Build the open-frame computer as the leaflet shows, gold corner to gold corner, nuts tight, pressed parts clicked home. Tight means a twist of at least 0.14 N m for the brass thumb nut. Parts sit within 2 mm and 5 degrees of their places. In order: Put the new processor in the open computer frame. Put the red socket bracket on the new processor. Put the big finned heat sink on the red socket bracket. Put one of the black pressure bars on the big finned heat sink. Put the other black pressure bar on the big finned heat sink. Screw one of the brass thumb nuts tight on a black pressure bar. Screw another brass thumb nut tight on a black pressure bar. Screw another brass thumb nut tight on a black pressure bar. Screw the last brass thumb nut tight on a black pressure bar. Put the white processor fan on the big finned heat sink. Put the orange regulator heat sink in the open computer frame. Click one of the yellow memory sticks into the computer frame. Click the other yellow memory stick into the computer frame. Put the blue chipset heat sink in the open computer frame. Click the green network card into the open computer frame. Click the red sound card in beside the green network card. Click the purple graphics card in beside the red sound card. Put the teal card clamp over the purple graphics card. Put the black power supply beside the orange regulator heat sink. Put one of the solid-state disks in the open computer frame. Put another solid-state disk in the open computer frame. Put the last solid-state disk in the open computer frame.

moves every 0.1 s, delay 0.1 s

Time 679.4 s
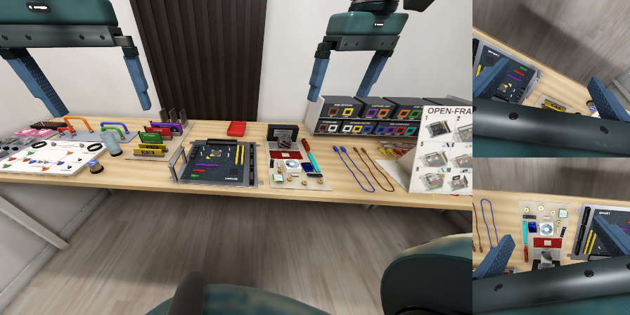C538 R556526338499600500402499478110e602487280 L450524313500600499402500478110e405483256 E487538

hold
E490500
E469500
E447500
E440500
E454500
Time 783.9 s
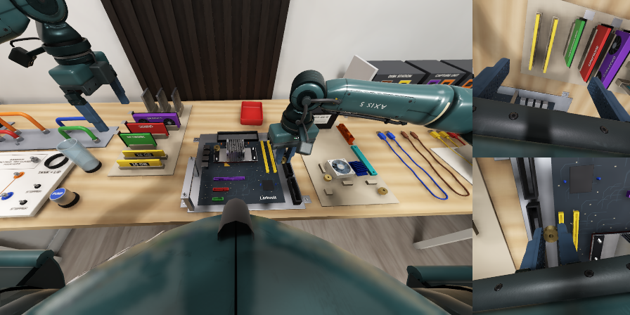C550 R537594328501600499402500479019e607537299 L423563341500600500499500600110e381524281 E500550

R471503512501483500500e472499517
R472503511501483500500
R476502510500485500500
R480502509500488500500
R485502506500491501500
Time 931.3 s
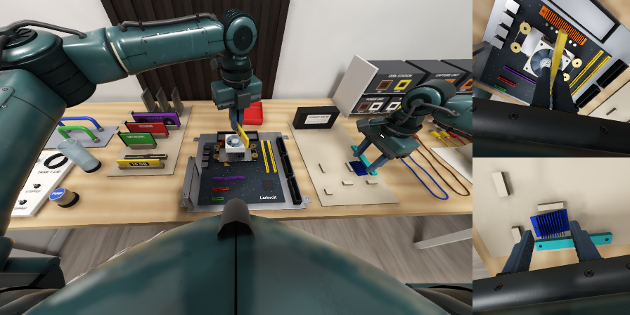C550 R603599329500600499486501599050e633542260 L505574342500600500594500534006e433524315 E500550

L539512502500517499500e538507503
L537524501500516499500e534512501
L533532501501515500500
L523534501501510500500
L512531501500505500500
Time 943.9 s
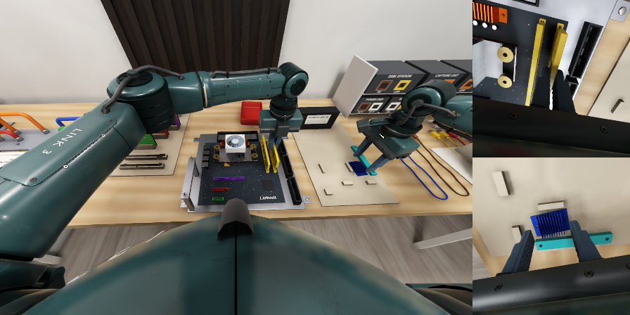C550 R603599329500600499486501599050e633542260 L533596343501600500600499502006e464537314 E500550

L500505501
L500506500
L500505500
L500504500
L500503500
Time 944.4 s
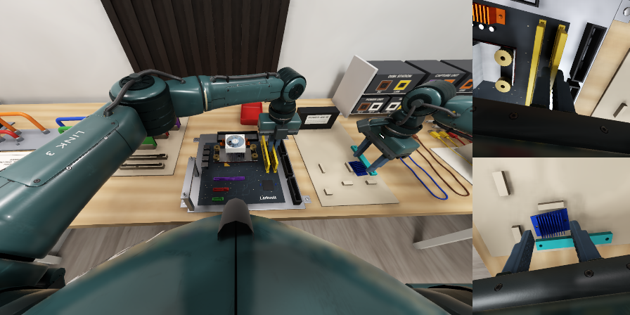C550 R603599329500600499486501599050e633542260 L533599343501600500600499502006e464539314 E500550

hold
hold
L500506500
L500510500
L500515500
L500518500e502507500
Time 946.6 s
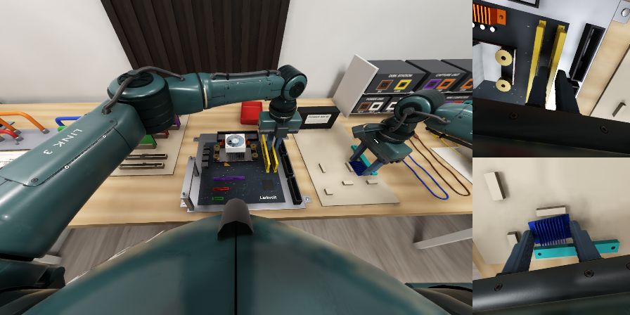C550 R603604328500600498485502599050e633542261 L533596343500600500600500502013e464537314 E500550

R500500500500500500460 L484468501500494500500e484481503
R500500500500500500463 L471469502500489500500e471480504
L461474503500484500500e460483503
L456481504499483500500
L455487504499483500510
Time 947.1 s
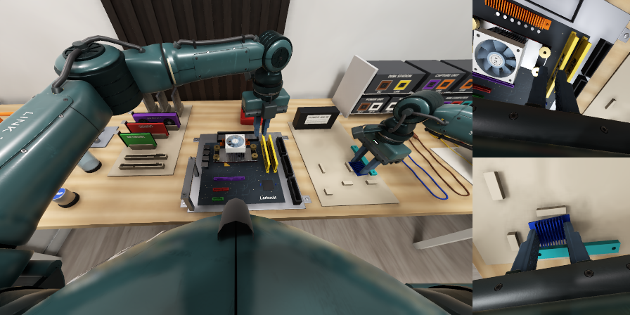C550 R603605328500600498485502599034e633542261 L518581345501600501598499522013e451528316 E500550

L455493504500482500500
L454498504500482500500
L455501503499482500500e461498493
L455502503499482500500e463498491
L455502504500482500500e463501489
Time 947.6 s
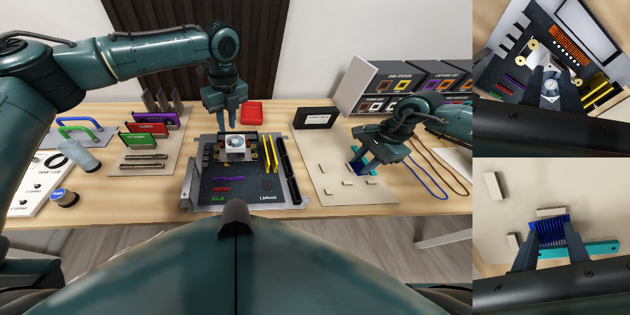C550 R603605328500600498485502599034e633542261 L493579347501600501585499553023e428527314 E500550

L454502504500482501500e466501488
L455503504499483501500e467501486
L455503503499483500500e467502484
L455504503500482500500e470503484
L455504504500482500500e472503483
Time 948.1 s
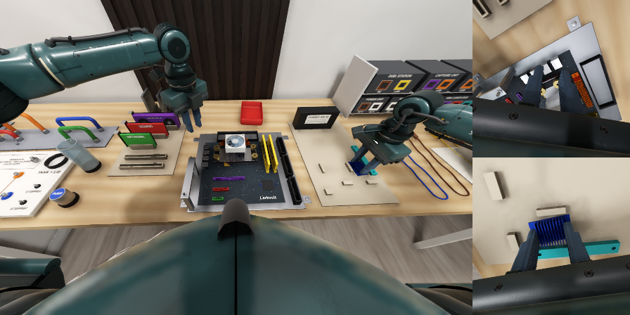C550 R603605328500600498485502599034e633542261 L468580349501600500562499579023e408527307 E500550

L455504504500482500500
L454503504500482501500
L454503504499483501500
L455503504499483500500
L455504503500482500500e482501483
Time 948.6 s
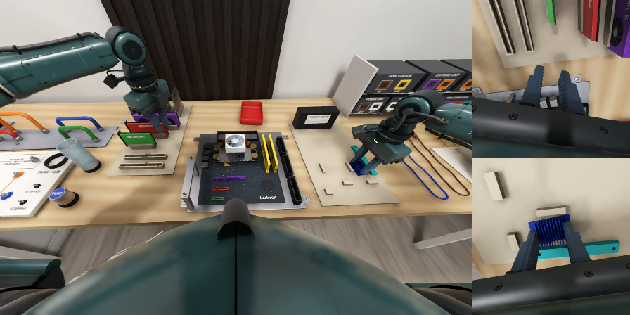C550 R603604328500600498485502599034e633542261 L442582351500600500531500595023e393529297 E500550

L456504503500482500500e483499482
L462503503500485500500
L469502503500488501500
L477502502500491501500
L485501501500494500500
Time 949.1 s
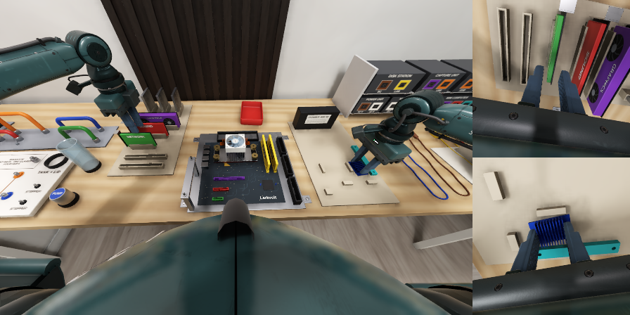C550 R603605328500600498485502599034e633542261 L422584353500600500503500600023e385530288 E500550

L493500500
L498500500
hold
hold
R499491500
R497483499500499500500
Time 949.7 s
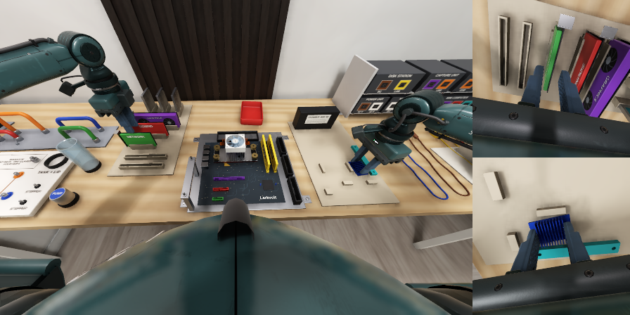C550 R603604328500600498485502599034e633542261 L419584353500600500499500600023e384531287 E500550

R489481497500494500500
R479484495500488500500
R472488494500485500500
R469492494500483500500
R469496493500483500500
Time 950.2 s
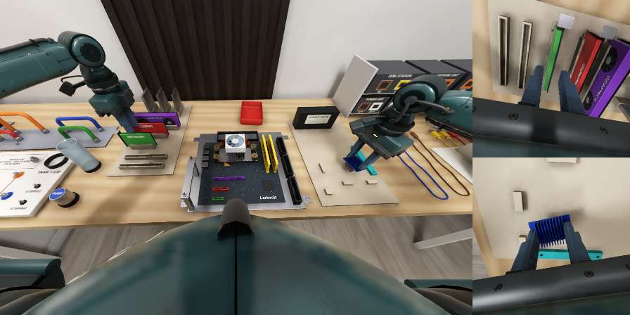C550 R593595326500600499467501594034e633541263 L419584353500600500500500600023e384531287 E500550

R469497493500483500500
R469498493500482500500
R468498493500482501500
R468498493500483501500
R469498493500483500500
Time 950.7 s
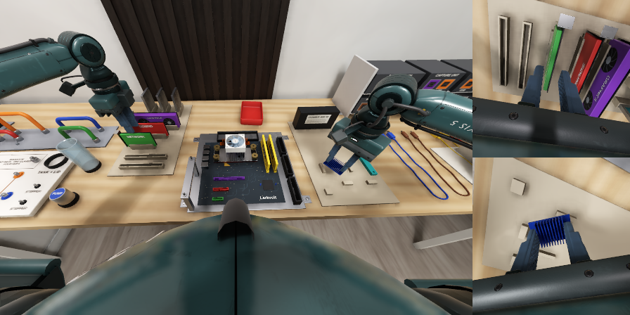C550 R575594323500600499437501578034e630542270 L419584353500600500500500600023e384531287 E500550

R469498494500483500500e489499520
R469498494500483500500e489498520
R469499493500483500500
R469499493500483500500
R469498494500483500500
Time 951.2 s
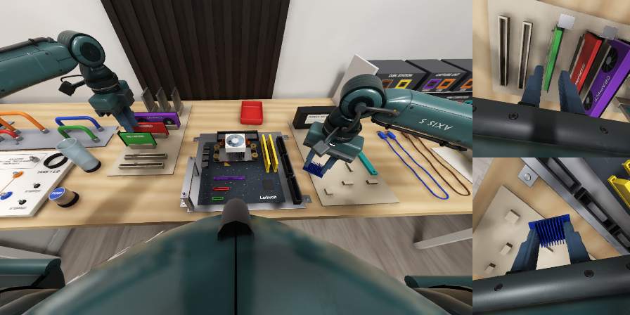C550 R558593319501600499415501553034e623542281 L419583353500600500500500600023e384531287 E500550

R468498493499483501500
R468499493499482501500
R469500493500482500500
R469502493500483500500
R469505493500484500500
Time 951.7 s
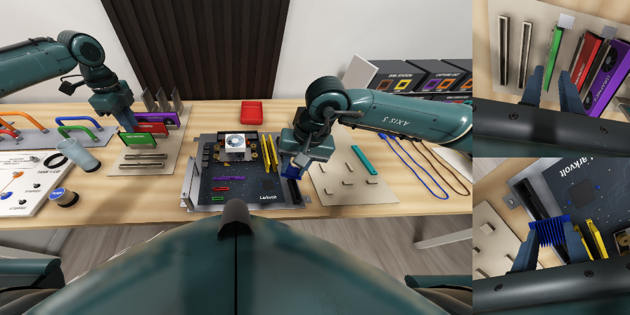C550 R540592316501600499402501522034e613544294 L419583353500600500500500600023e384531287 E500550

R473509494500485500500
R478512496500488501500
R484512497500492501500
R490509498500494500500
R495505499
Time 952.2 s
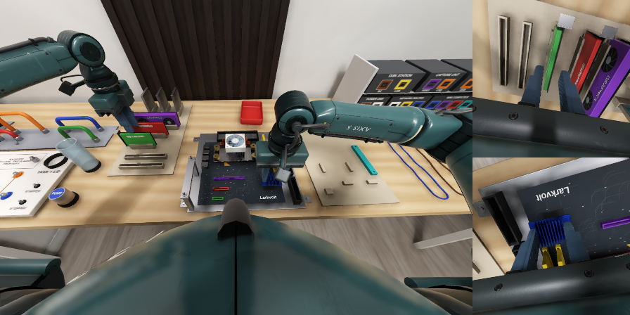C550 R528598313501600499400501499034e602547302 L419583353500600500500500600023e384531287 E500550

hold
hold
hold
R499502499
R499504499
R499506499
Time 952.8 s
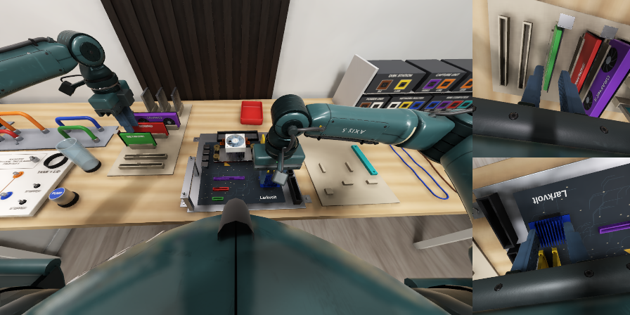C550 R527599313501600499400501497034e601548303 L419583353500600500500500600023e384531287 E500550

R500506499
R500505500
R500504500
R500503500
R500502500
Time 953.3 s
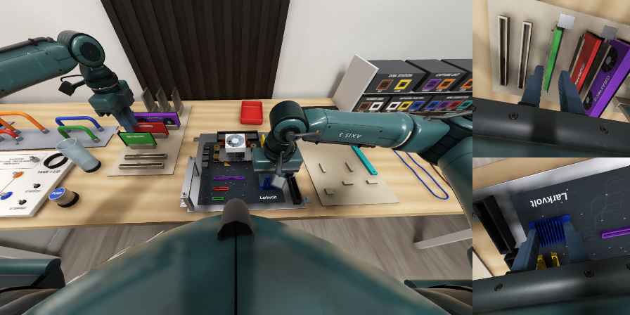C550 R527602313501600499400501497034e601549303 L419583353500600500500500600023e384531287 E500550

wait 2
R500506500
R500510500
R500514500
R500517500
R500518500
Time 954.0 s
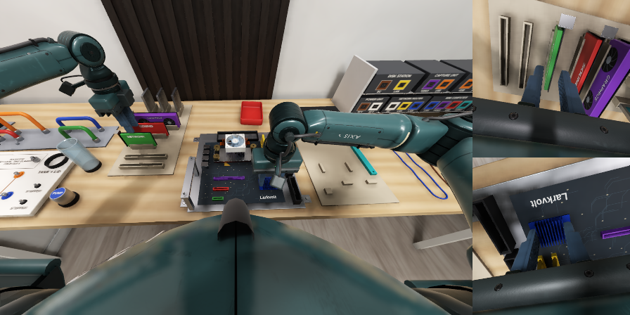C550 R527602314501600499400501497034e601550303 L419583353500600500500500600023e384531288 E500550

R500517500
R500512500
R500506500
R500502500
R500499500
hold
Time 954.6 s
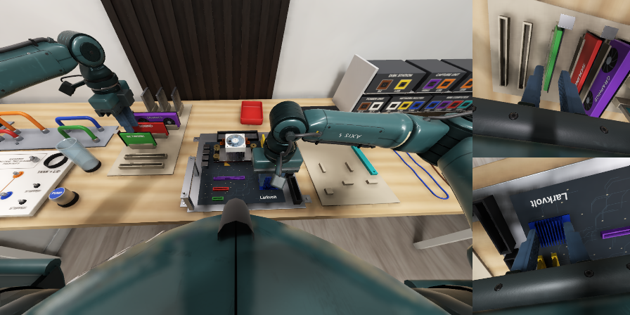C550 R527602313501600499400501497034e601550303 L419583353500600500500500600023e384531287 E500550

R500499500
hold
hold
R500495500
R500491500
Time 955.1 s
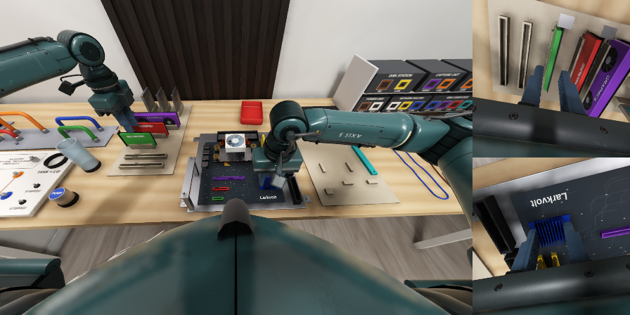C550 R527602313501600499400501497034e601550303 L419583353500600500500500600023e384531287 E500550

R500494500
R500498500
hold
R500500500
hold
R500501500
R500503500
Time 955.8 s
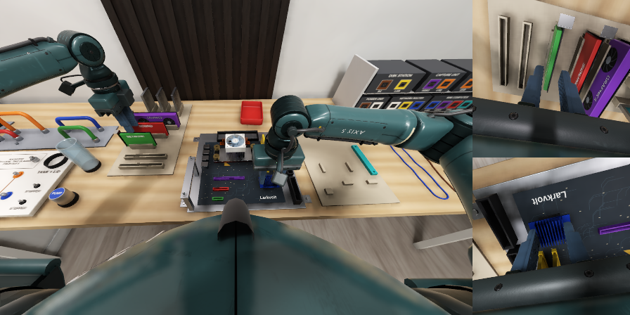C550 R527599313501600499400501497034e601548303 L419583353500600500500500600023e384531287 E500550

R500505500
R500505500
R500505500
R500505500
R500503500
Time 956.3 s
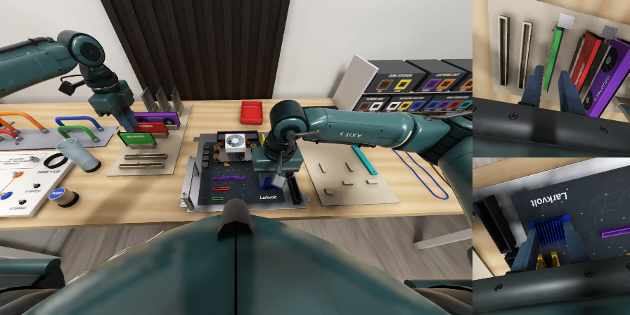C550 R527602313501600499400501497034e601549303 L419583353500600500500500600023e384531287 E500550

R500502500
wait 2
R500507500
R500512500
R500517500
R500521500
R500522500
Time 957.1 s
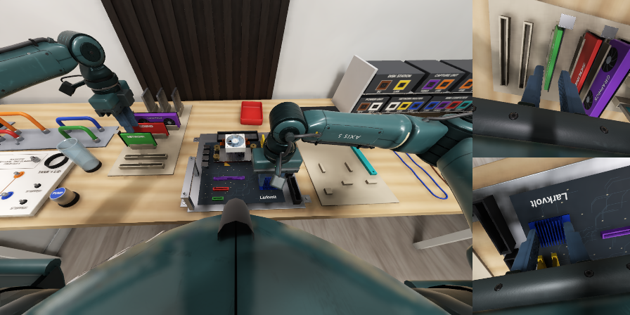C550 R527602314501600500400501497034e601550303 L419583353500600500500500600023e384531288 E500550

R500521500
R500515500
R500508500
R500503500
R500500500
